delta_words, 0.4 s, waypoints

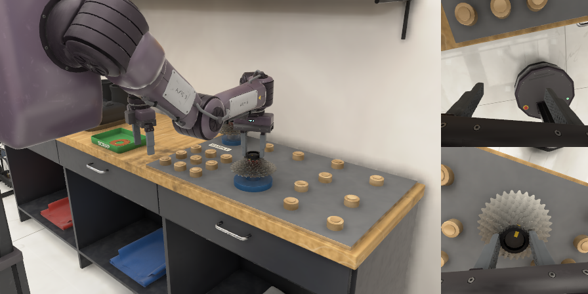R 91 459 1155, 0 100 -1, -94 0 34, 43. L -239 436 1167, 0 100 0, 53 0 -85, 93. Base. Camera 1355, -1 36 93, 100 2 0

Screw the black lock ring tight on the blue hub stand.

R right 0 cw 47 close 11 L right 0 B500500500
